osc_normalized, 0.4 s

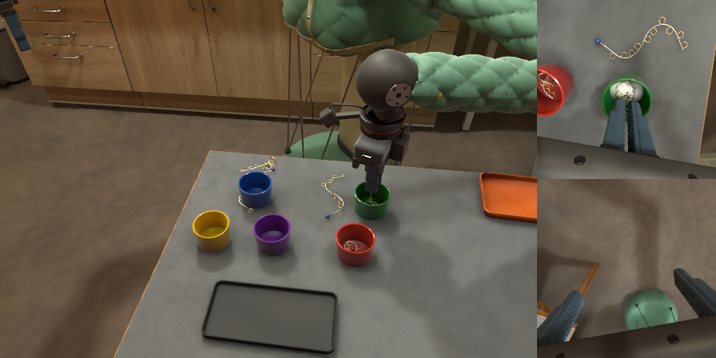R 886 50 253, 0 0 -100, 0 -100 0, 110. L 440 654 69, 0 -1 -100, -86 -50 1, 6. Camera 861 1087 634, -33 -66 -68, -87 50 -7

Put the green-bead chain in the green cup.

[0.000, 0.000, 0.000, 0.000, 0.000, 0.000, -1.00, 0.002, 0.000, -0.211, 0.014, -0.005, 0.000, 0.62]
